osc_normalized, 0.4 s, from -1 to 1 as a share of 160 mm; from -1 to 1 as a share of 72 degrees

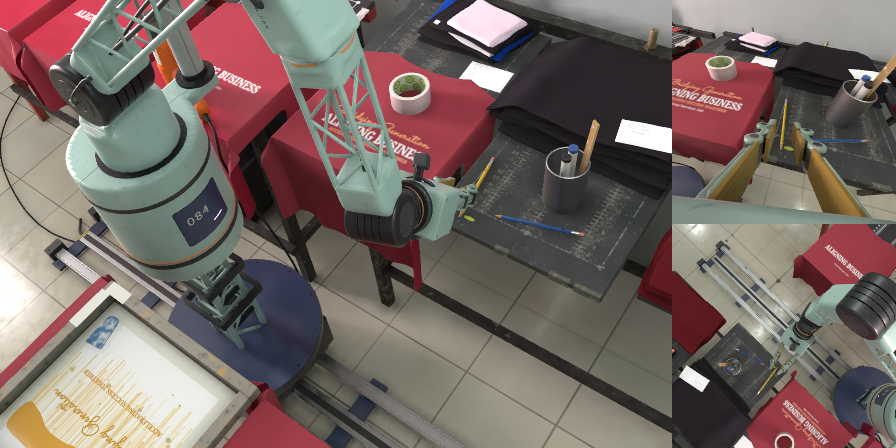R 613 277 91, -9 74 -66, 99 12 0, 32. Base. Camera 1091 -427 1127, -48 39 -79, 78 61 -17

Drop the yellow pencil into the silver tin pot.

[-0.015, 0.140, -0.276, 0.000, 0.000, 0.000, 0.64, 0.000, 0.000, 0.000]
